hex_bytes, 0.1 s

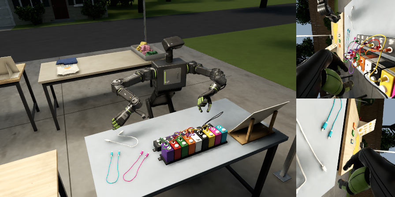R -258 821 1090, -68 70 21, -30 0 -95, 13, tips 15 27 124, 15 66 125, 7 43 74, -10 40 66, -21 39 60. L 332 696 1068, -6 70 -71, 100 1 -8, 13, tips 15 -27 124, 16 -66 125, 7 -44 74, -10 -40 66, -21 -39 59. Base. Camera 935, -2 49 87, 100 4 0

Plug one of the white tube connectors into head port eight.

7CD8678E3800800800DDF800800800800800800800800800800800800800800800800800800800800800DD1800800800800800800800800800800800800800800800800800800
